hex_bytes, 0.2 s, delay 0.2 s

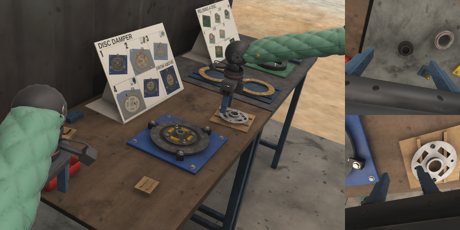R 276 622 1230, 0 100 0, 42 0 91, 55. L -182 531 550, 0 100 0, -32 0 -95, 110. Camera 707, 6 48 87, 99 -12 0

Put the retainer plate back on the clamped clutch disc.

73091088381880D48380C8008048008008007FF000
